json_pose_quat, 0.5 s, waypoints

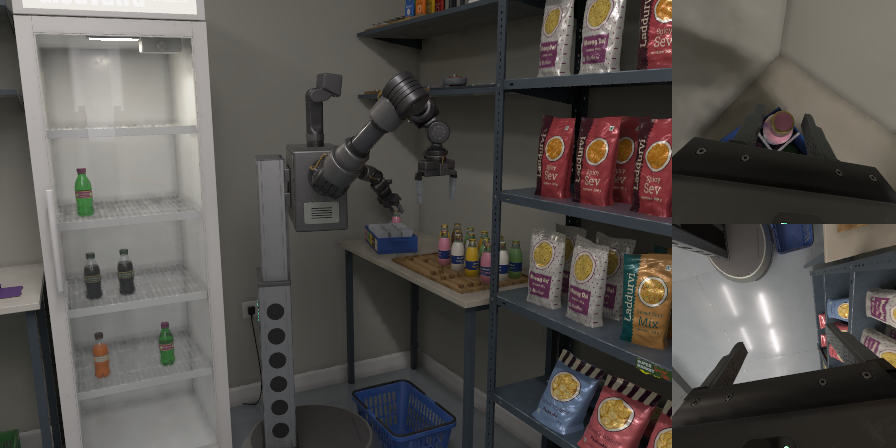R 398 -289 1203, -1 0 -100, 96 28 -1, 110. L 561 868 960, 53 47 -71, 66 -75 0, 52. Base. Camera -184 -2096 1499, 14 97 -20, 99 -15 -2
{"right": {"position": [0.398, -0.289, 1.203], "rotation": [0.003, -0.600, -0.800, 0.002], "gripper": 0.110}, "left": {"position": [0.561, 0.868, 0.960], "rotation": [0.135, -0.865, -0.325, -0.358], "gripper": 0.052}, "base": [0.000, 0.000, 0.000]}

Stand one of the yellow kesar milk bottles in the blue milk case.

{"right": {"position": [0.398, -0.290, 1.203], "rotation": [0.002, -0.597, -0.802, 0.001]}, "left": {"position": [0.612, 0.789, 1.025], "rotation": [0.099, -0.897, -0.263, -0.343]}, "base": [0.000, 0.000, 0.001]}
